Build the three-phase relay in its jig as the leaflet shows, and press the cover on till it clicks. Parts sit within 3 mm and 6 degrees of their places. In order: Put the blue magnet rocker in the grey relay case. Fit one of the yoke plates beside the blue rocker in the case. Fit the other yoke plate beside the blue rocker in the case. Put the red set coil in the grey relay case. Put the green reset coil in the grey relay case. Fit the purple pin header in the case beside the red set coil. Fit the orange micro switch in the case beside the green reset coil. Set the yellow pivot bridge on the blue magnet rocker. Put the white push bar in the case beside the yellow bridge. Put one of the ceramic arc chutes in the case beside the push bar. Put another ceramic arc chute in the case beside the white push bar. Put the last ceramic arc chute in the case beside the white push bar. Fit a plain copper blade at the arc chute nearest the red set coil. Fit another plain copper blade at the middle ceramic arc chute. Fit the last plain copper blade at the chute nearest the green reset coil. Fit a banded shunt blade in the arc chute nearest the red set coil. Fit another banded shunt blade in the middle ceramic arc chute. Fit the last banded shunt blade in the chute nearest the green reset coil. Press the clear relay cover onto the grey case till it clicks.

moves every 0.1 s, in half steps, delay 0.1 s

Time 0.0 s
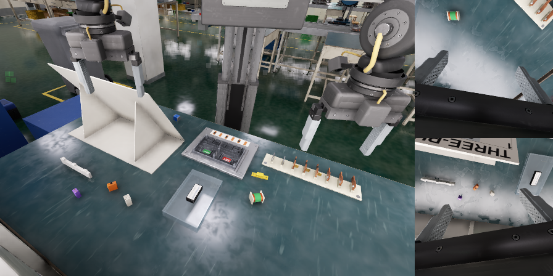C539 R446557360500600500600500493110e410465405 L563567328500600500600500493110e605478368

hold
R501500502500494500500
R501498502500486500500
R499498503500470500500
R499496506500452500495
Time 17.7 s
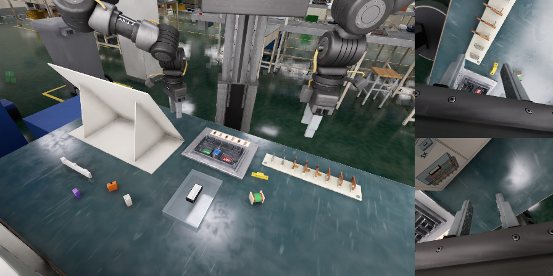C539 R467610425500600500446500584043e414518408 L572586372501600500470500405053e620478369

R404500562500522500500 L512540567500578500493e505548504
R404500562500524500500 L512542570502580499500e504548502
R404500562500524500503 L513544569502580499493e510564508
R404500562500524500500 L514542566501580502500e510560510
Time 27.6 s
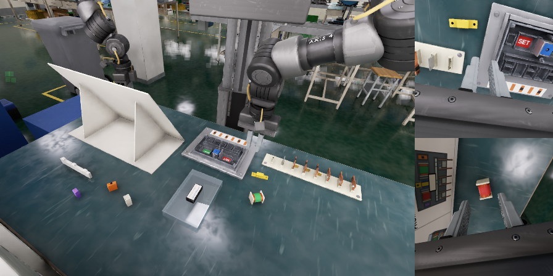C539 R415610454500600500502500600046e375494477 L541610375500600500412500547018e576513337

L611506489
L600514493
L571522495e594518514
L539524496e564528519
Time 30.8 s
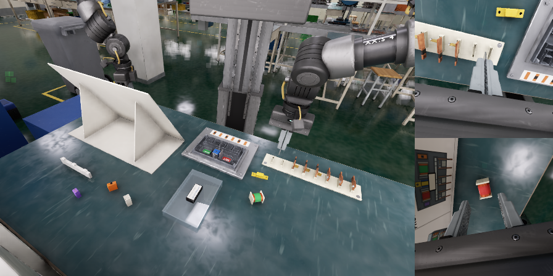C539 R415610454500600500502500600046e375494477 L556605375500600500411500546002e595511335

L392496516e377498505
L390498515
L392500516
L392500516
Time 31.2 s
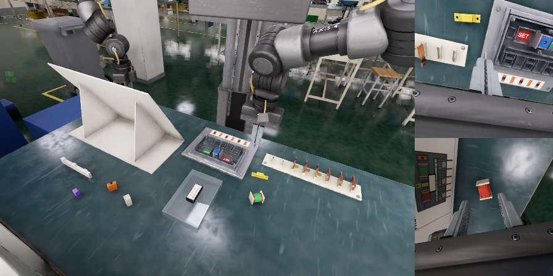C539 R415610454500600500502500600046e375494477 L534604378501600500411500546002e572511337

L390500518
L392502516
L401510514
L417518513
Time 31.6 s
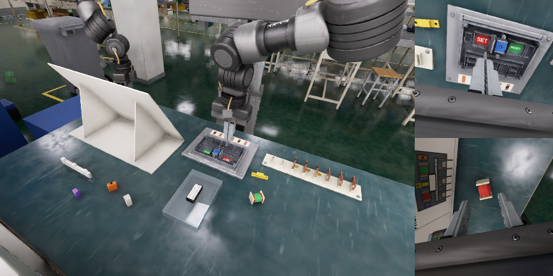C539 R415610454500600500502500600046e375494477 L515605381501600500411500546002e558512342

L445524509
L472524504
hold
L500506500
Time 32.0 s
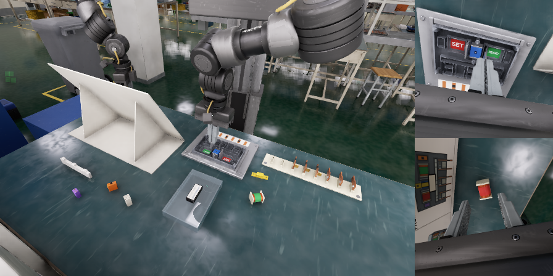C539 R415610454500600500502500600046e375494477 L505610382500600500411500546002e548515348

hold
hold
hold
L500508500
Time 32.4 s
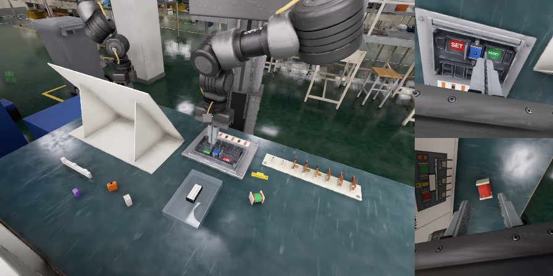C539 R415610454500600500502500600046e375494477 L505610382500600500411500546002e548515348

L501518499
L500526500
L500526500
L500522500
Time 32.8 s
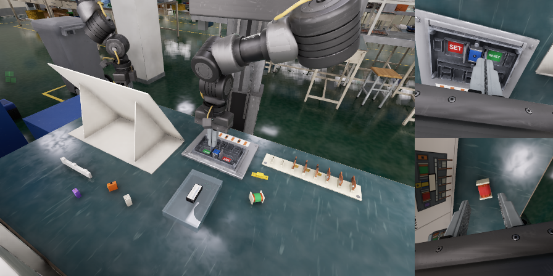C539 R415610454500600500502500600046e375494477 L505613382500600500411500546002e548517349

L500516500
L500510500
hold
hold
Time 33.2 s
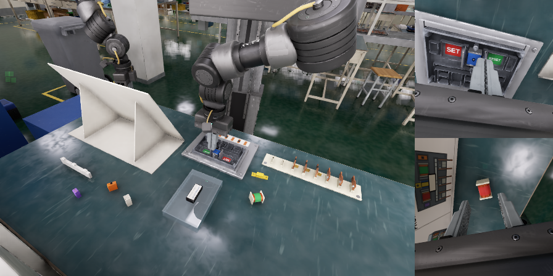C539 R415610454500600500502500600046e375494477 L505616382500600500411500546002e549520350

hold
L500508500
L500514500
L500512500
L500504500499500501511
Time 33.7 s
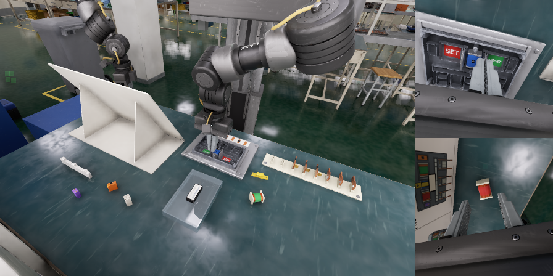C539 R415610454500600500502500600046e375494477 L505618382500600500411500546002e549521351

hold
hold
hold
R500502500 L500498500
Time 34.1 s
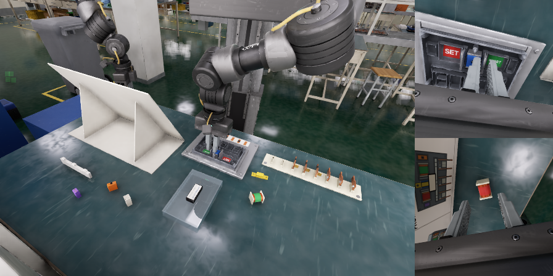C539 R415610454500600500502500600046e375494477 L505618382500600500411500546013e549521351

R500510500 L500488500
R500520500 L501476499500496500503e497480492
R500536500500502500500 L501468499500480500500
R500548500 L503466494501460499505
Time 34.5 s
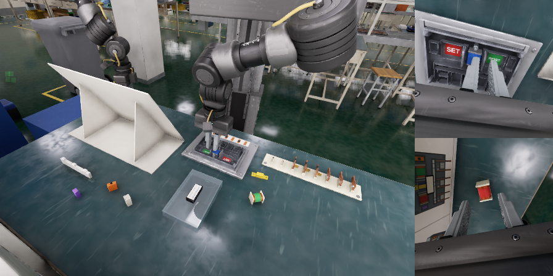C539 R415613454500600500502500600046e375496476 L505615382500600500410500544016e549519350

R499550501500502500500 L509472476500438500500
R500542500 L515480451500426500504
R501532501 L525488427500420500500e544478467
R503522500500500500472 L530490410500418500504e550470464
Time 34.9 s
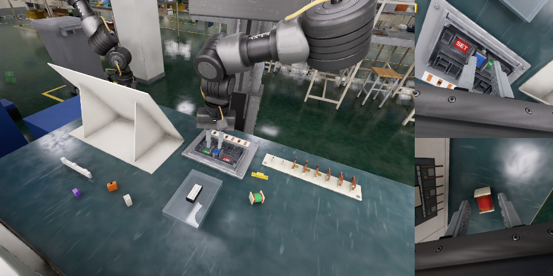C539 R414622454500600500504500600046e376502472 L507610376500600500400500503025e553518347

R500512500 L531494406500418500500e556478467
L528496414500418500505
R500500500 L527498421500418500500
L527496418500416500505
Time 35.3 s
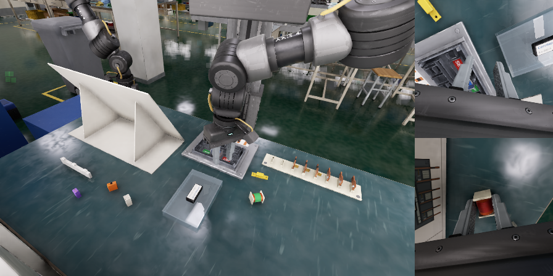C539 R414624454500600500504500600023e376504470 L513609358500600500414500448034e563514341

L527496421500418500500
L527496418500418500504
R501500501500500500492 L526496420500420500500
L526498420500420500504
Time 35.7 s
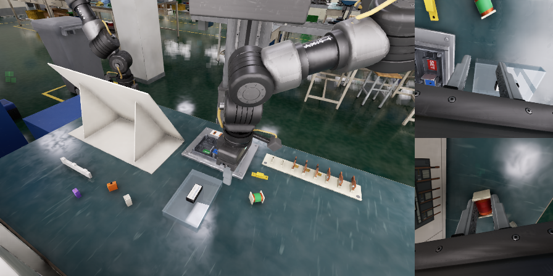C539 R415624454500600500504500600023e376505470 L518608342500600501456501410043e572514338

L524496424497422500500
R500500500 L522496433497430500500e515496495
L517498450500448500500
L512498467500466500500
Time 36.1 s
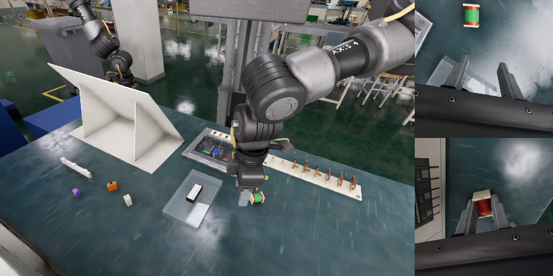C539 R415624454500600500504500600023e376505470 L523608328500600500506500400047e577515337

L504500484500484500500
hold
L500500500
hold
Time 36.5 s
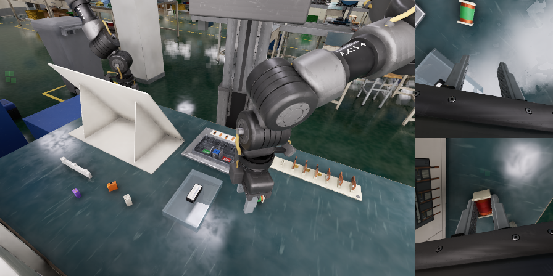C539 R415624454500600500504500600023e376505470 L524608325500600500516500401047e577514337

hold
R500488500
R500474500
R500454500500502500500
R504438498
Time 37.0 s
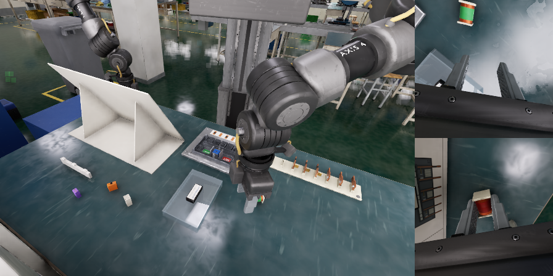C539 R414621454500600500504500600023e375501473 L524608325500600500516500401047e577514337

R525430488500506500500
R550436473500510500500
R575458461500512500500
R590480450501510501500e504560394
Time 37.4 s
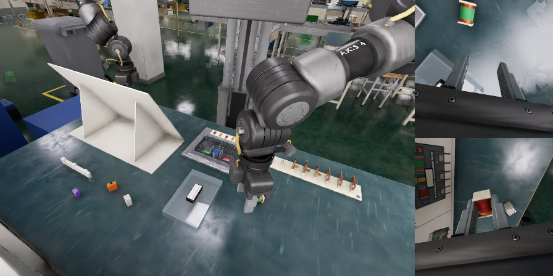C539 R421608451500600500509500600023e375499472 L524607325500600500516500401047e577514337

R602496447501510501500e518582349
R602500444500510500500
R603502446501510499500
R603500446501510499500
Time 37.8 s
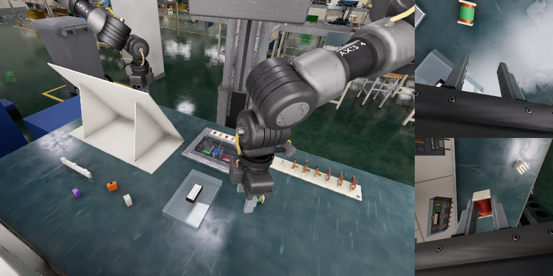C539 R440607440500600500516500599023e382515440 L524608325500600500516500401047e577514337

R602498444501510501500
R599498442500510503500e650534290
R597500438500512503500e657516324
R596500439501512501500e643502368
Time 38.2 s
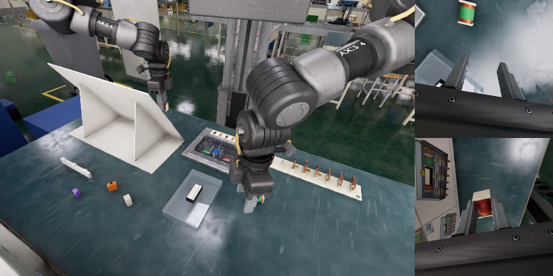C539 R458607431501600500521500598023e401523408 L524608325500600500516500401047e577514337

R596500436500512500500e626494401
R591500435500510500500e608484423
R591500429500510500500e602466426
R588498426500510500500e593462439
